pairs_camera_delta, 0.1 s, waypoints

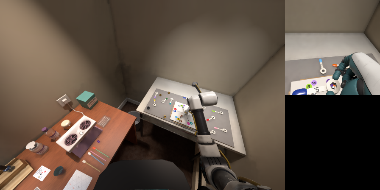R 376 42 714, -24 38 90, 84 -38 38, 13, tips 17 27 107, 18 65 108, 7 45 65, -10 42 57, -22 41 52. Base. Camera 1516, 0 -70 -72

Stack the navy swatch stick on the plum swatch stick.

position x=+0 y=+13 z=+13 rotation rx=+0.1 ry=+1.0 rz=-0.1 grip=-13 thumb thumb_x=+0 thumb_y=+2 thumb_z=-1 index index_x=+0 index_y=-4 index_z=-1 middle middle_x=+0 middle_y=+0 middle_z=+0 ring ring_x=+0 ring_y=+0 ring_z=+0 little little_x=+1 little_y=-1 little_z=+1 | base forward=+0 left=+0 turn_left=+0.0
